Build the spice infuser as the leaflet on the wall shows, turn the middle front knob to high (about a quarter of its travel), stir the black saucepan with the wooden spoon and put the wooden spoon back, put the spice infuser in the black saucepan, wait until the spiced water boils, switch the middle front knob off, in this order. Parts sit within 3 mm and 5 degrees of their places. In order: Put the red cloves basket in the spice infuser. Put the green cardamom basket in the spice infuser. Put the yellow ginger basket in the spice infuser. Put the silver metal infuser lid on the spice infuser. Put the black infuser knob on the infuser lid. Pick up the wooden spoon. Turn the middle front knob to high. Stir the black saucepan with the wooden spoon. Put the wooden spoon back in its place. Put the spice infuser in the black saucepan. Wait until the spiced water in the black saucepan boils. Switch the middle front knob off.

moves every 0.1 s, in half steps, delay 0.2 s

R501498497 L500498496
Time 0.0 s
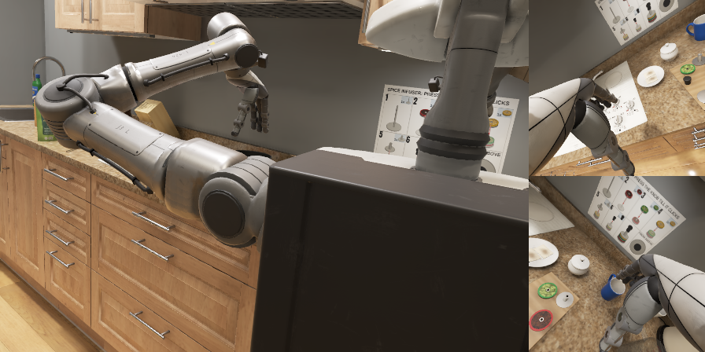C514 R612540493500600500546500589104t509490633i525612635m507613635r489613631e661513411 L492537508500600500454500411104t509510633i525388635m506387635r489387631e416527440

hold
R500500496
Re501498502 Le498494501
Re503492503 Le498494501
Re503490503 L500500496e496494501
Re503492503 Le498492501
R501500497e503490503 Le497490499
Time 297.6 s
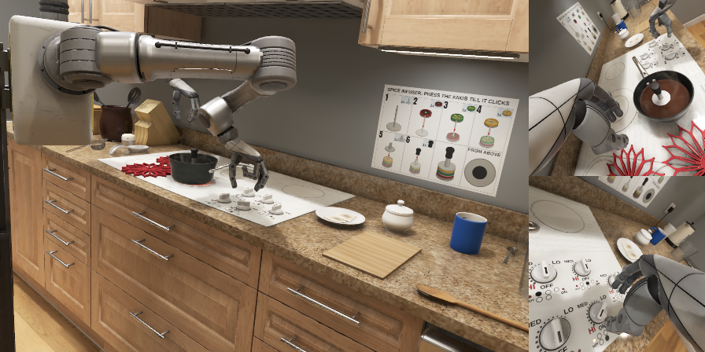C514 R491587563500600500600500501051t513517634i526584635m507584635r489543571e500498493 L424554662500600500403500525032t515473634i525425635m507425635r488425632e313491667

hold
hold
hold
hold
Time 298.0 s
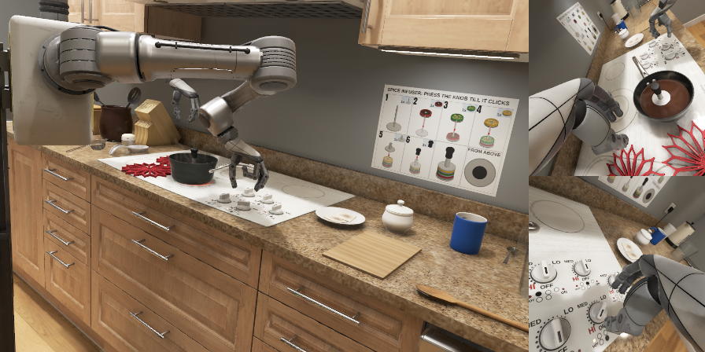C514 R491587563500600500600500501051t513517634i526584635m507584635r489543571e500498493 L424554662500600500403500525032t515473634i525425635m507425635r488425632e313491667

hold
hold
hold
hold
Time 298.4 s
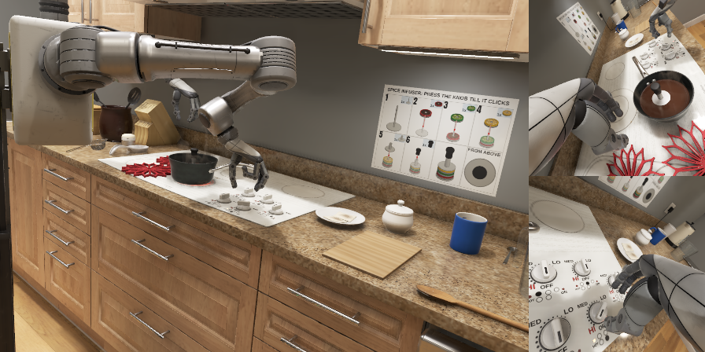C514 R491587563500600500600500501051t513517634i526584635m507584635r489543571e500498493 L424554662500600500403500525032t515473634i525425635m507425635r488425632e313491667

hold
hold
hold
hold
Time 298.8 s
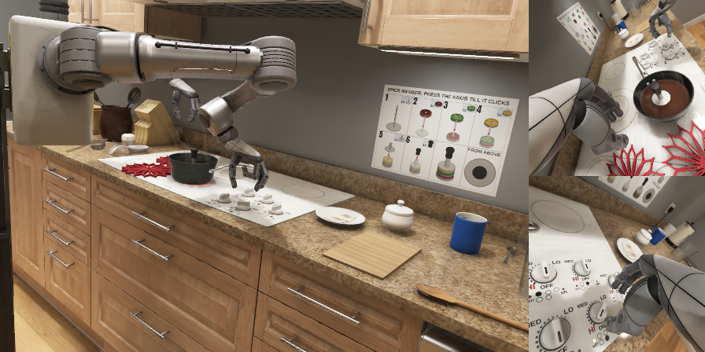C514 R491587563500600500600500501051t513517634i526584635m507584635r489543571e500498493 L424554662500600500403500525032t515473634i525425635m507425635r488425632e313491667

hold
hold
hold
hold
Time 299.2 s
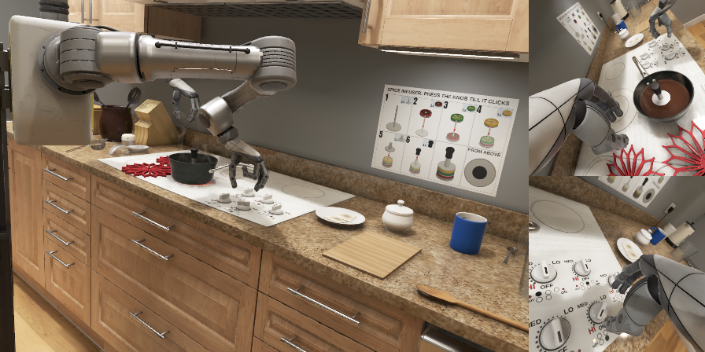C514 R491587563500600500600500501051t513517634i526584635m507584635r489543571e500498493 L424554662500600500403500525032t515473634i525425635m507425635r488425632e313491667

hold
hold
hold
hold
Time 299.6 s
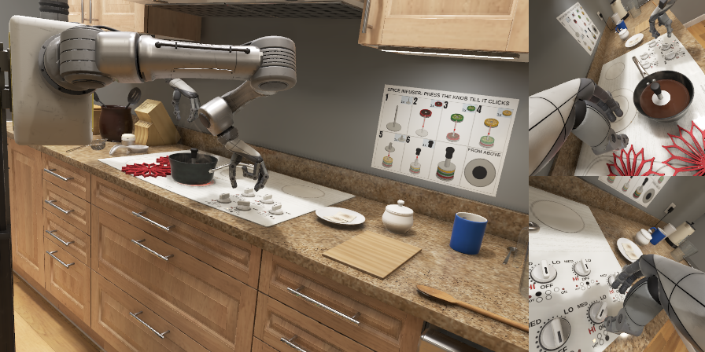C514 R491587563500600500600500501051t513517634i526584635m507584635r489543571e500498493 L424554662500600500403500525032t515473634i525425635m507425635r488425632e313491667

hold
hold
hold
hold
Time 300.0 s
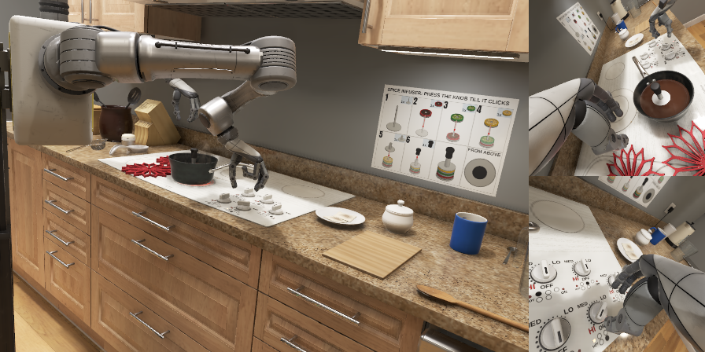C514 R491587563500600500600500501051t513517634i526584635m507584635r489543571e500498493 L424554662500600500403500525032t515473634i525425635m507425635r488425632e313491667

hold
hold
hold
hold
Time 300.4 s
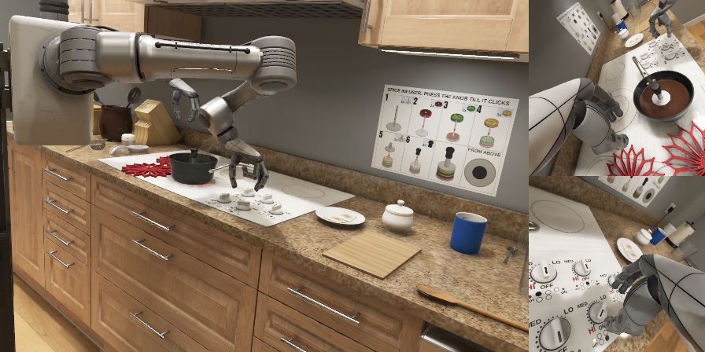C514 R491587563500600500600500501051t513517634i526584635m507584635r489543571e500498493 L424554662500600500403500525032t515473634i525425635m507425635r488425632e313491667

hold
hold
hold
hold
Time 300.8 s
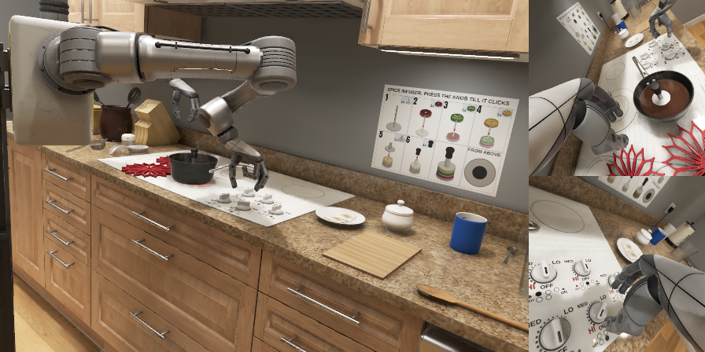C514 R491587563500600500600500501051t513517634i526584635m507584635r489543571e500498493 L424554662500600500403500525032t515473634i525425635m507425635r488425632e313491667

hold
hold
hold
hold
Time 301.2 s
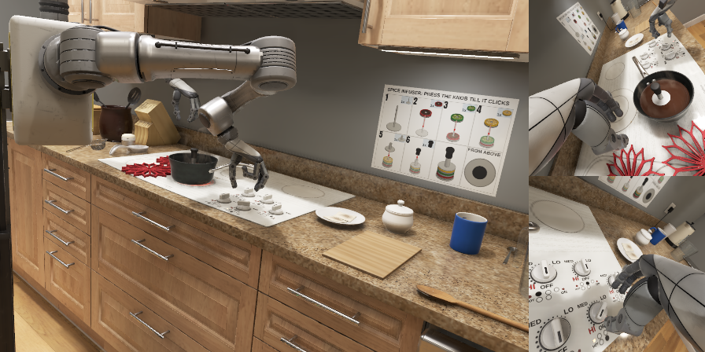C514 R491587563500600500600500501051t513517634i526584635m507584635r489543571e500498493 L424554662500600500403500525032t515473634i525425635m507425635r488425632e313491667

hold
hold
hold
hold
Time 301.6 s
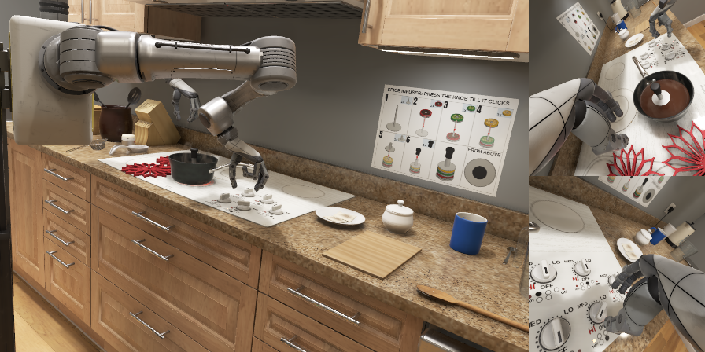C514 R491587563500600500600500501051t513517634i526584635m507584635r489543571e500498493 L424554662500600500403500525032t515473634i525425635m507425635r488425632e313491667

hold
hold
hold
hold
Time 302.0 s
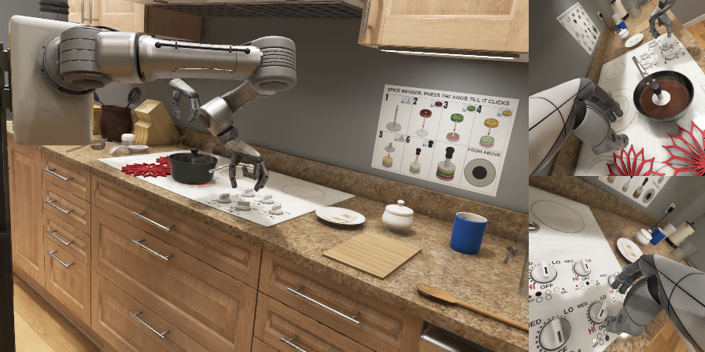C514 R491587563500600500600500501051t513517634i526584635m507584635r489543571e500498493 L424554662500600500403500525032t515473634i525425635m507425635r488425632e313491667

hold
hold
hold
hold
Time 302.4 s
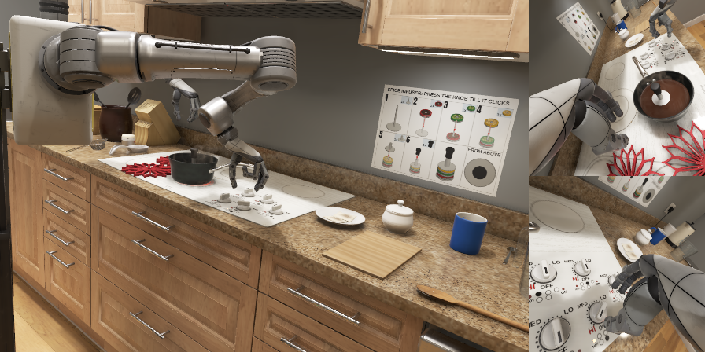C514 R491587563500600500600500501051t513517634i526584635m507584635r489543571e500498493 L424554662500600500403500525032t515473634i525425635m507425635r488425632e313491667

hold
hold
hold
hold
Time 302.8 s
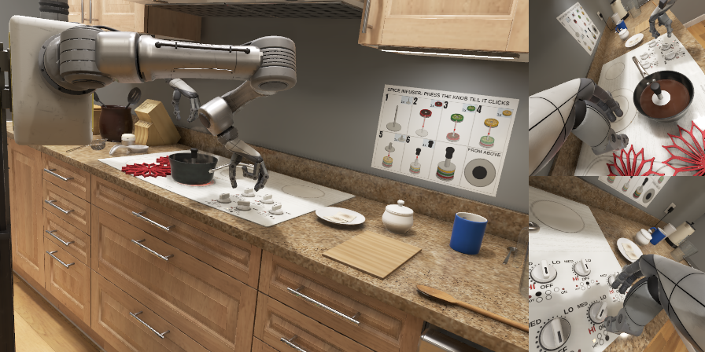C514 R491587563500600500600500501051t513517634i526584635m507584635r489543571e500498493 L424554662500600500403500525032t515473634i525425635m507425635r488425632e313491667

hold
hold
hold
hold
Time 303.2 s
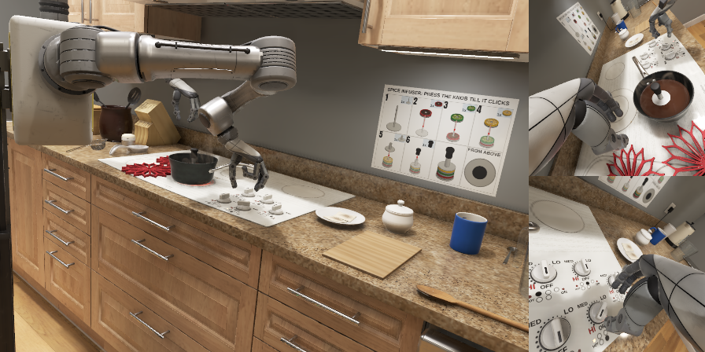C514 R491587563500600500600500501051t513517634i526584635m507584635r489543571e500498493 L424554662500600500403500525032t515473634i525425635m507425635r488425632e313491667

hold
hold
hold
hold
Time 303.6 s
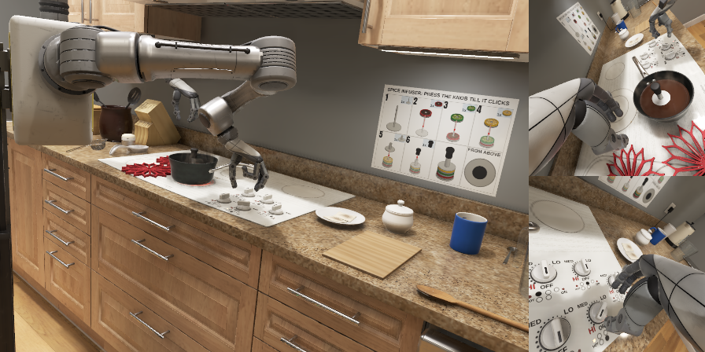C514 R491587563500600500600500501051t513517634i526584635m507584635r489543571e500498493 L424554662500600500403500525032t515473634i525425635m507425635r488425632e313491667

hold
hold
hold
hold
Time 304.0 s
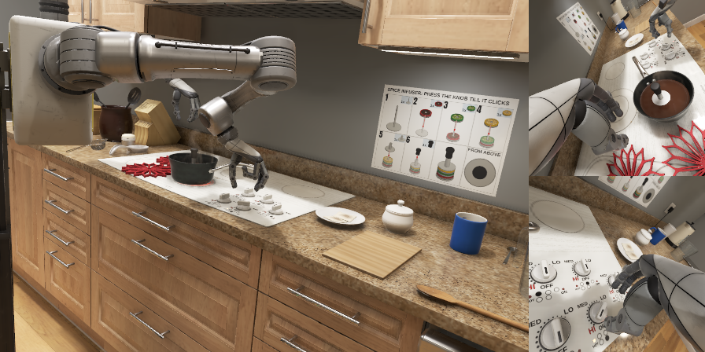C514 R491587563500600500600500501051t513517634i526584635m507584635r489543571e500498493 L424554662500600500403500525032t515473634i525425635m507425635r488425632e313491667

hold
hold
hold
hold
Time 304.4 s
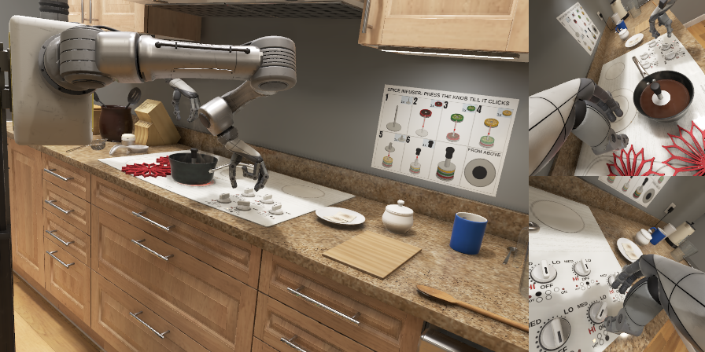C514 R491587563500600500600500501051t513517634i526584635m507584635r489543571e500498493 L424554662500600500403500525032t515473634i525425635m507425635r488425632e313491667

hold
hold
hold
hold
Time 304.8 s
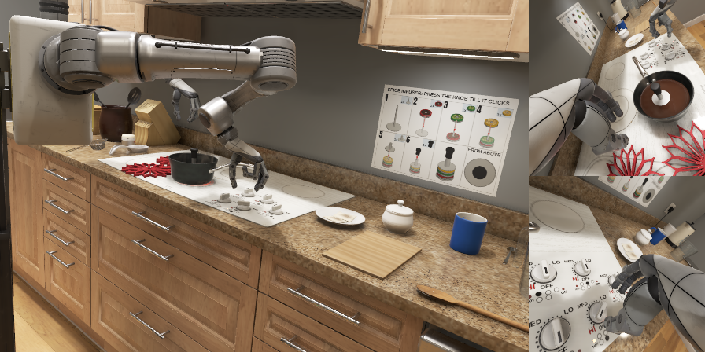C514 R491587563500600500600500501051t513517634i526584635m507584635r489543571e500498493 L424554662500600500403500525032t515473634i525425635m507425635r488425632e313491667

hold
hold
hold
hold
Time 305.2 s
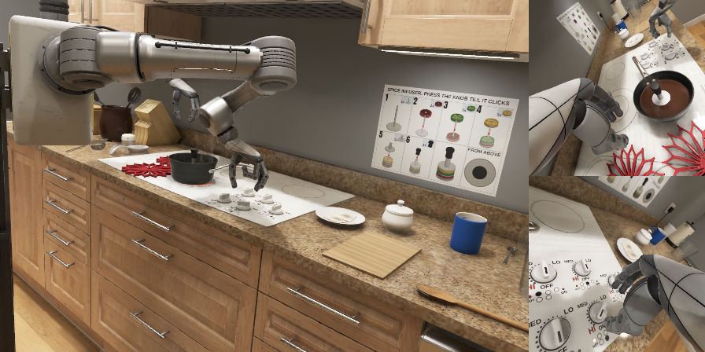C514 R491587563500600500600500501051t513517634i526584635m507584635r489543571e500498493 L424554662500600500403500525032t515473634i525425635m507425635r488425632e313491667

hold
hold
hold
hold
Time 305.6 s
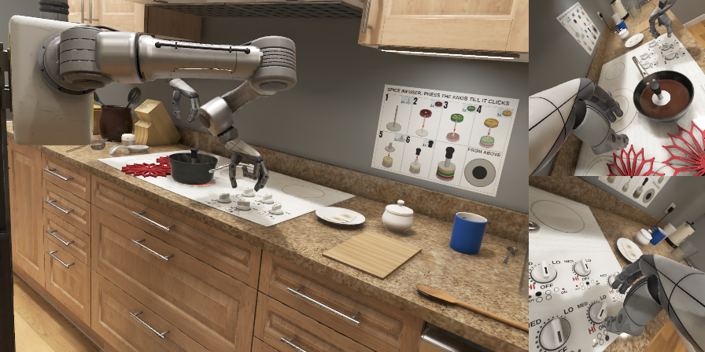C514 R491587563500600500600500501051t513517634i526584635m507584635r489543571e500498493 L424554662500600500403500525032t515473634i525425635m507425635r488425632e313491667

hold
hold
hold
hold
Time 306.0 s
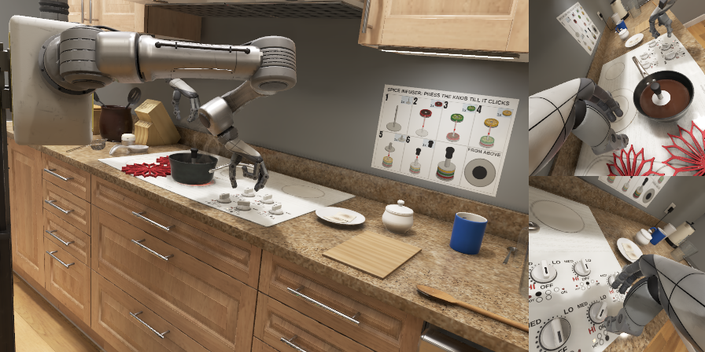C514 R491587563500600500600500501051t513517634i526584635m507584635r489543571e500498493 L424554662500600500403500525032t515473634i525425635m507425635r488425632e313491667

hold
hold
hold
hold
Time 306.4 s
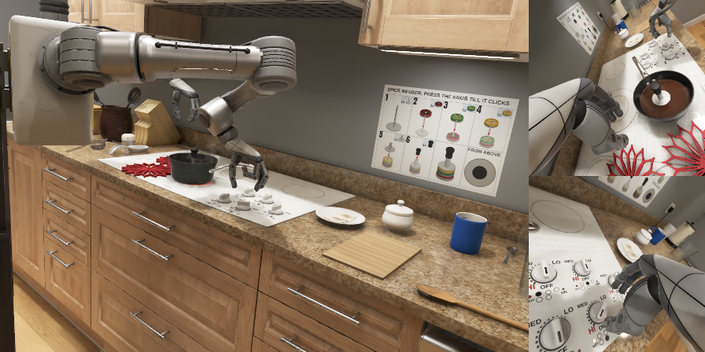C514 R491587563500600500600500501051t513517634i526584635m507584635r489543571e500498493 L424554662500600500403500525032t515473634i525425635m507425635r488425632e313491667

hold
hold
hold
hold
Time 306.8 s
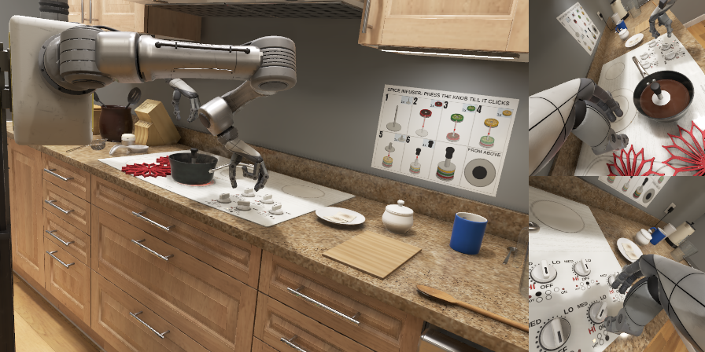C514 R491587563500600500600500501051t513517634i526584635m507584635r489543571e500498493 L424554662500600500403500525032t515473634i525425635m507425635r488425632e313491667

hold
hold
hold
hold
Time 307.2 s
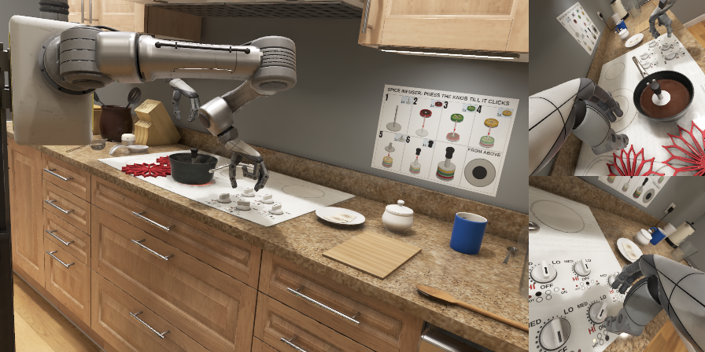C514 R491587563500600500600500501051t513517634i526584635m507584635r489543571e500498493 L424554662500600500403500525032t515473634i525425635m507425635r488425632e313491667

hold
hold
hold
hold
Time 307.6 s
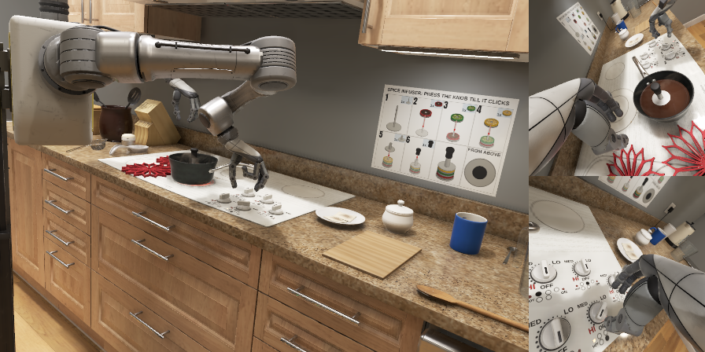C514 R491587563500600500600500501051t513517634i526584635m507584635r489543571e500498493 L424554662500600500403500525032t515473634i525425635m507425635r488425632e313491667

hold
hold
hold
hold
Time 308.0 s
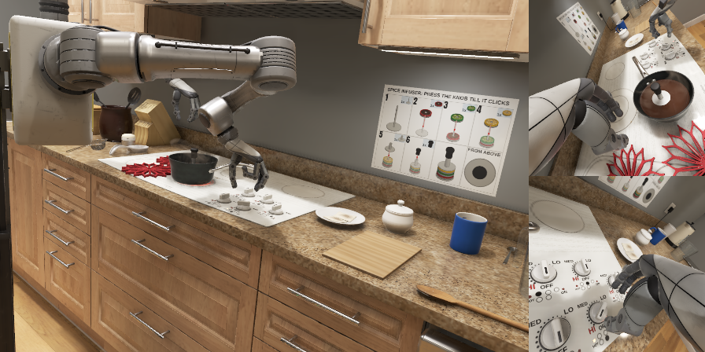C514 R491587563500600500600500501051t513517634i526584635m507584635r489543571e500498493 L424554662500600500403500525032t515473634i525425635m507425635r488425632e313491667

hold
hold
hold
hold
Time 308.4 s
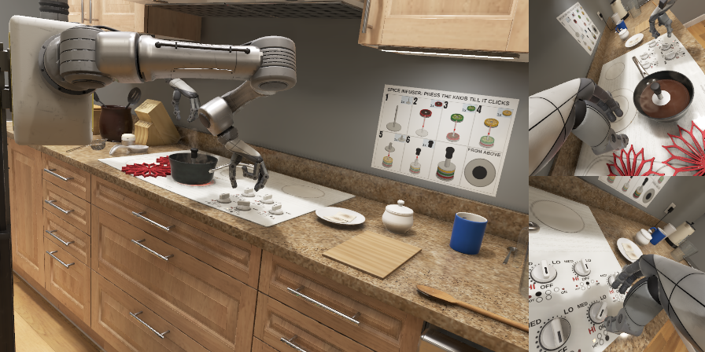C514 R491587563500600500600500501051t513517634i526584635m507584635r489543571e500498493 L424554662500600500403500525032t515473634i525425635m507425635r488425632e313491667

hold
hold
hold
hold
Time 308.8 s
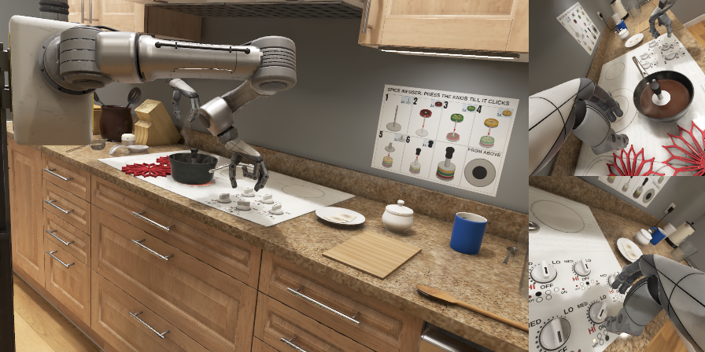C514 R491587563500600500600500501051t513517634i526584635m507584635r489543571e500498493 L424554662500600500403500525032t515473634i525425635m507425635r488425632e313491667

hold
hold
hold
hold
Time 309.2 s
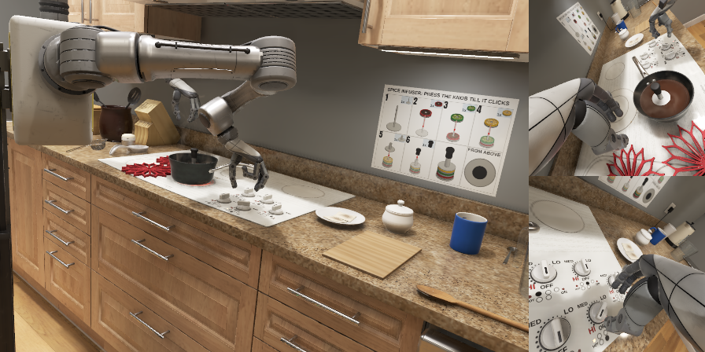C514 R491587563500600500600500501051t513517634i526584635m507584635r489543571e500498493 L424554662500600500403500525032t515473634i525425635m507425635r488425632e313491667

hold
hold
hold
hold
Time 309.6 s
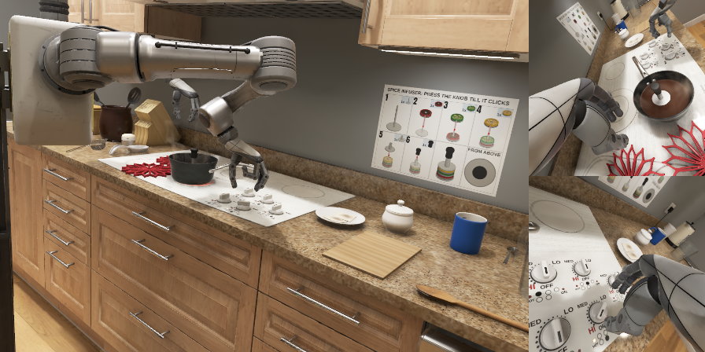C514 R491587563500600500600500501051t513517634i526584635m507584635r489543571e500498493 L424554662500600500403500525032t515473634i525425635m507425635r488425632e313491667

hold
hold
hold
hold
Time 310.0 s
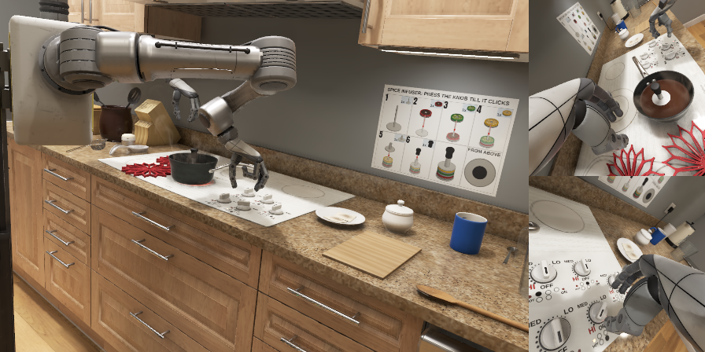C514 R491587563500600500600500501051t513517634i526584635m507584635r489543571e500498493 L424554662500600500403500525032t515473634i525425635m507425635r488425632e313491667

hold
hold
hold
hold
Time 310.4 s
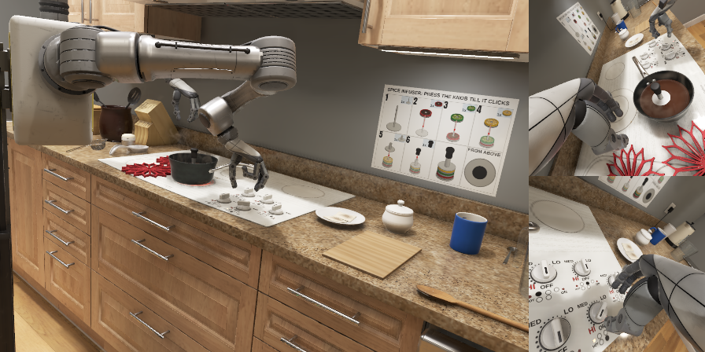C514 R491587563500600500600500501051t513517634i526584635m507584635r489543571e500498493 L424554662500600500403500525032t515473634i525425635m507425635r488425632e313491667

hold
hold
hold
hold
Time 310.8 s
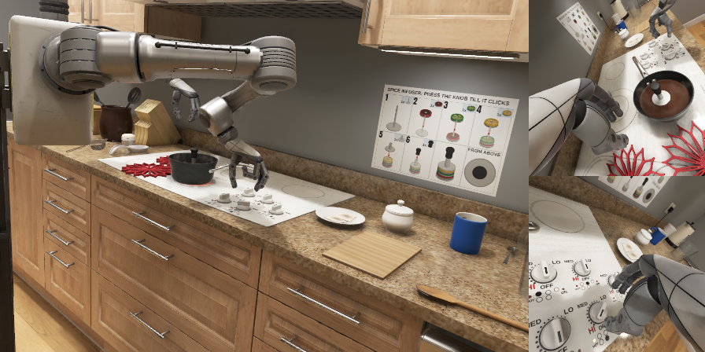C514 R491587563500600500600500501051t513517634i526584635m507584635r489543571e500498493 L424554662500600500403500525032t515473634i525425635m507425635r488425632e313491667

hold
hold
hold
hold
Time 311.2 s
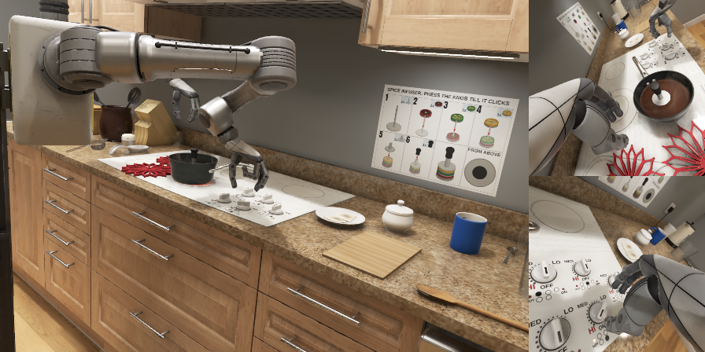C514 R491587563500600500600500501051t513517634i526584635m507584635r489543571e500498493 L424554662500600500403500525032t515473634i525425635m507425635r488425632e313491667

hold
hold
hold
hold
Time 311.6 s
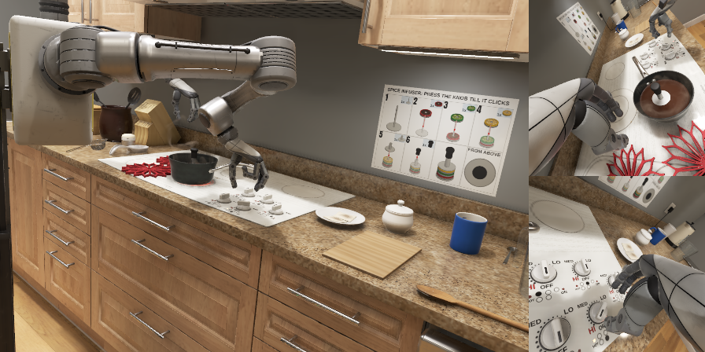C514 R491587563500600500600500501051t513517634i526584635m507584635r489543571e500498493 L424554662500600500403500525032t515473634i525425635m507425635r488425632e313491667

hold
hold
hold
hold
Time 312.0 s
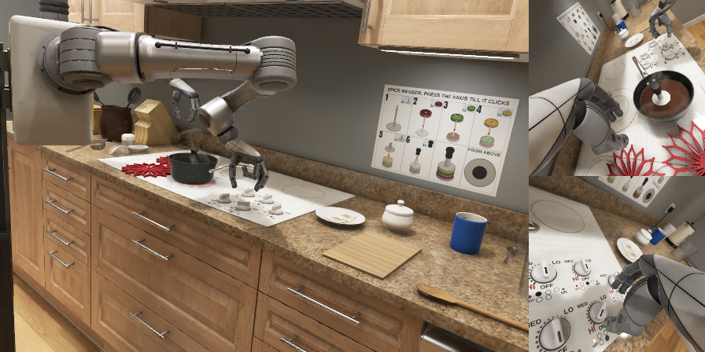C514 R491587563500600500600500501051t513517634i526584635m507584635r489543571e500498493 L424554662500600500403500525032t515473634i525425635m507425635r488425632e313491667

hold
hold
hold
hold
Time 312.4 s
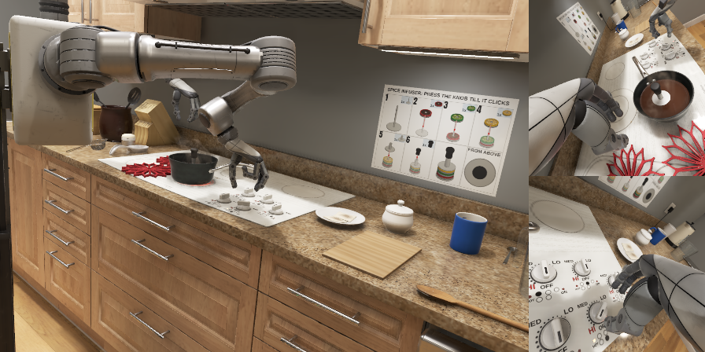C514 R491587563500600500600500501051t513517634i526584635m507584635r489543571e500498493 L424554662500600500403500525032t515473634i525425635m507425635r488425632e313491667

hold
hold
hold
hold
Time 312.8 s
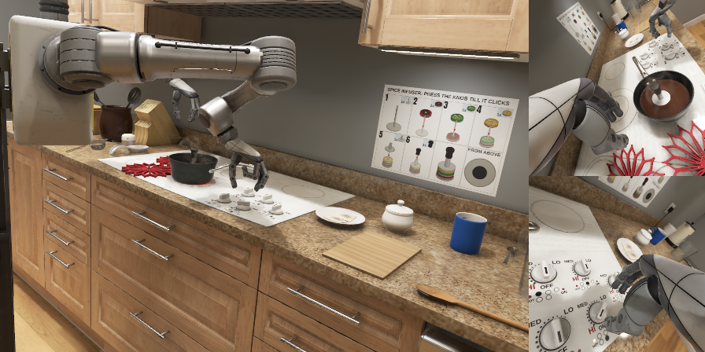C514 R491587563500600500600500501051t513517634i526584635m507584635r489543571e500498493 L424554662500600500403500525032t515473634i525425635m507425635r488425632e313491667

hold
hold
hold
hold
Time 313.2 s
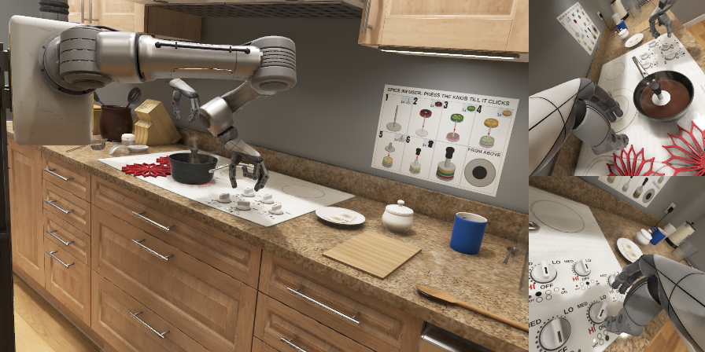C514 R491587563500600500600500501051t513517634i526584635m507584635r489543571e500498493 L424554662500600500403500525032t515473634i525425635m507425635r488425632e313491667

hold
hold
hold
hold
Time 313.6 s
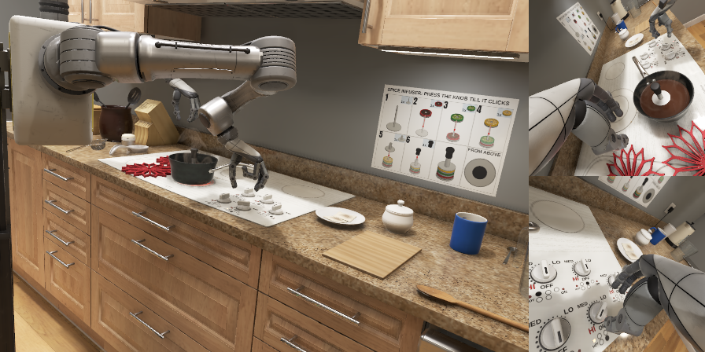C514 R491587563500600500600500501051t513517634i526584635m507584635r489543571e500498493 L424554662500600500403500525032t515473634i525425635m507425635r488425632e313491667

hold
hold
hold
hold
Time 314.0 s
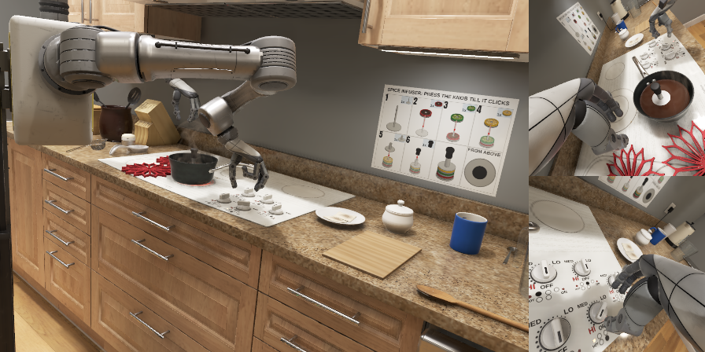C514 R491587563500600500600500501051t513517634i526584635m507584635r489543571e500498493 L424554662500600500403500525032t515473634i525425635m507425635r488425632e313491667

hold
hold
hold
hold
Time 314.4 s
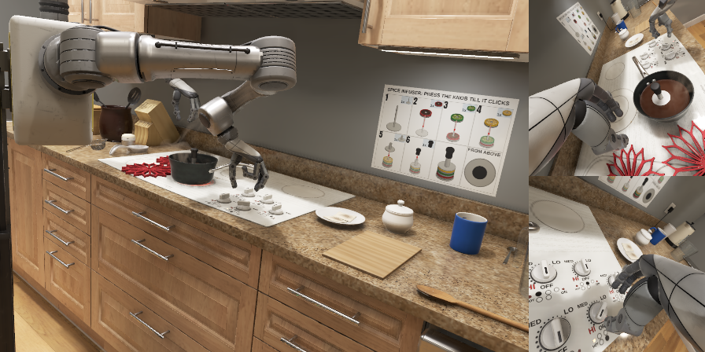C514 R491587563500600500600500501051t513517634i526584635m507584635r489543571e500498493 L424554662500600500403500525032t515473634i525425635m507425635r488425632e313491667

hold
hold
hold
hold
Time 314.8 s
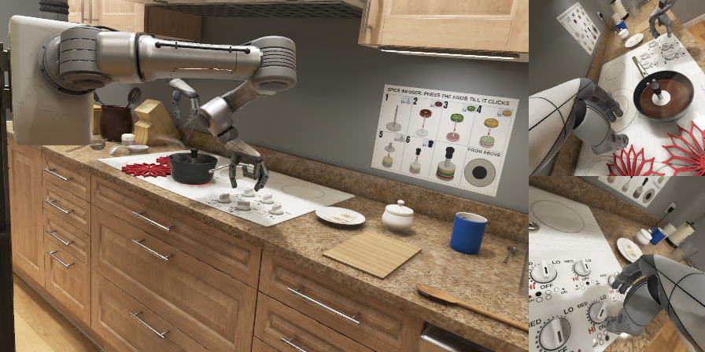C514 R491587563500600500600500501051t513517634i526584635m507584635r489543571e500498493 L424554662500600500403500525032t515473634i525425635m507425635r488425632e313491667

hold
hold
hold
hold
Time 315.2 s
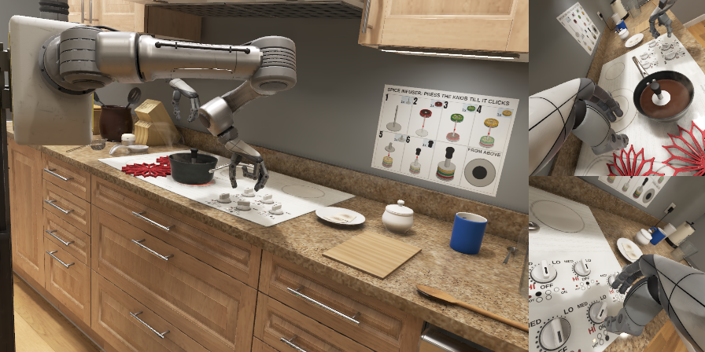C514 R491587563500600500600500501051t513517634i526584635m507584635r489543571e500498493 L424554662500600500403500525032t515473634i525425635m507425635r488425632e313491667

hold
hold
hold
hold
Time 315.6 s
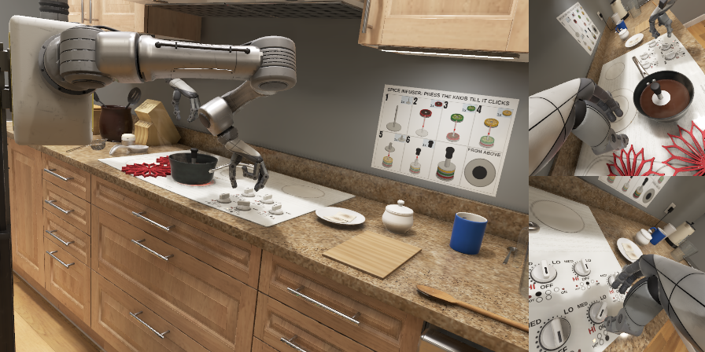C514 R491587563500600500600500501051t513517634i526584635m507584635r489543571e500498493 L424554662500600500403500525032t515473634i525425635m507425635r488425632e313491667

hold
hold
hold
hold
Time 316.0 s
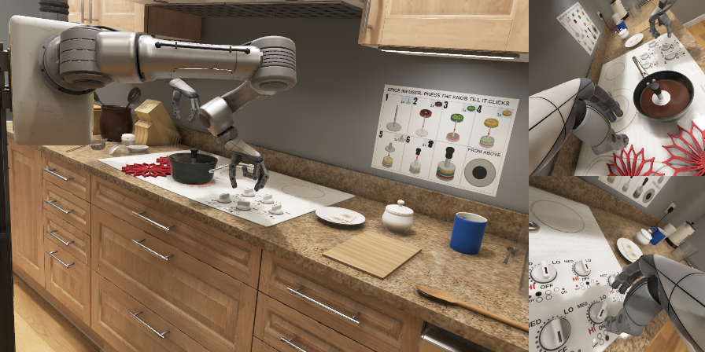C514 R491587563500600500600500501051t513517634i526584635m507584635r489543571e500498493 L424554662500600500403500525032t515473634i525425635m507425635r488425632e313491667

hold
hold
hold
hold
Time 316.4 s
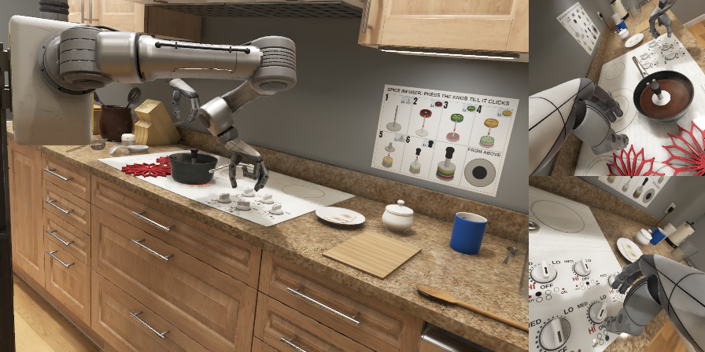C514 R491587563500600500600500501051t513517634i526584635m507584635r489543571e500498493 L424554662500600500403500525032t515473634i525425635m507425635r488425632e313491667

hold
hold
hold
hold
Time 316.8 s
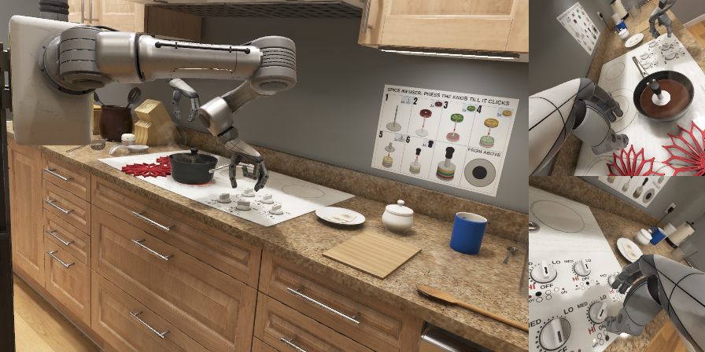C514 R491587563500600500600500501051t513517634i526584635m507584635r489543571e500498493 L424554662500600500403500525032t515473634i525425635m507425635r488425632e313491667

hold
hold
hold
hold
